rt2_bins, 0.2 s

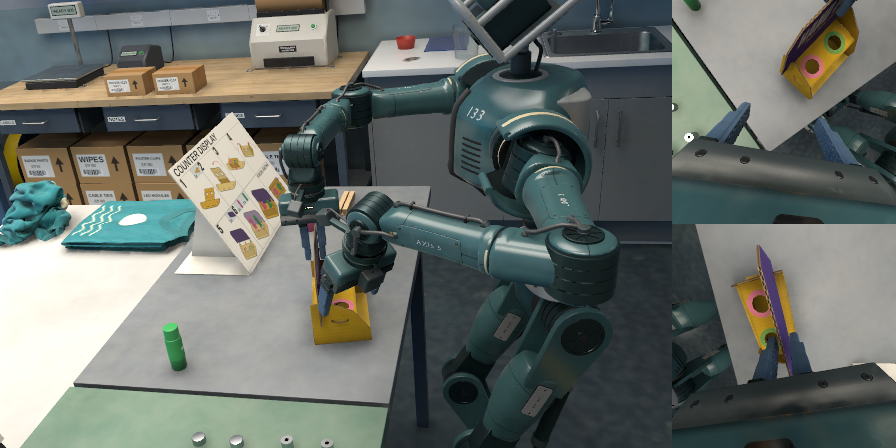R 440 120 157, 0 0 -100, 100 5 0, 17. L 372 295 161, 25 -38 -89, -83 -56 1, 90. Base. Camera 309 1268 781, 7 -89 -44, -100 -3 -9

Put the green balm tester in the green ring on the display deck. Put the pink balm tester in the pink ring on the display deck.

0 128 127 134 128 128 127 168 150 130 124 129 129 148 57 128 128 128
